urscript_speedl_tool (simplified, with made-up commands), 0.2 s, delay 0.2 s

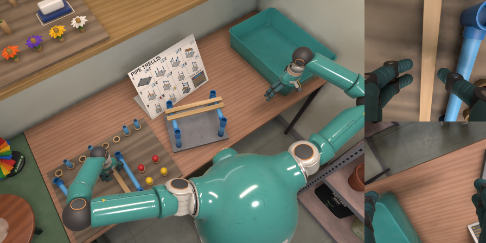R 431 995 692, 0 100 0, -96 0 -27, 126, tips 0 -75 146, 12 74 147, -12 74 147. L -359 1209 387, 0 100 0, 79 0 61, 33, tips 0 26 146, 12 -25 147, -12 -25 147. Base. Camera 2093, -2 88 48, 100 3 0

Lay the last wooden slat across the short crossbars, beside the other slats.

right: speedl(in_tool([0.000, 0.000, 0.000, 0.00, 0.00, 0.00]), a=5)
right: rq_move(0)
right: set_thumb([0.000, 0.000, 0.000])
right: set_index([0.000, 0.000, 0.000])
right: set_middle([0.000, 0.000, 0.000])
left: speedl(in_tool([0.000, 0.000, 0.029, 0.00, 0.00, 0.00]), a=5)
left: rq_move(188)
left: set_thumb([0.000, 0.000, 0.000])
left: set_index([0.000, 0.000, 0.000])
left: set_middle([0.000, 0.000, 0.000])
set_base([0.000, 0.000, 0.00])
